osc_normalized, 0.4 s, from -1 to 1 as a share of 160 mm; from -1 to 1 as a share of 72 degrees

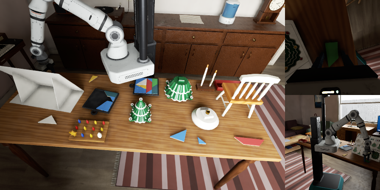R 577 -139 20, 0 0 -100, -65 -76 0, 55. Base. Camera 323 980 774, -29 -64 -71, -92 39 2

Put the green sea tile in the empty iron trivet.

[-0.001, 0.005, -0.014, 0.000, 0.000, 0.000, -0.01, 0.000, 0.000, 0.000]
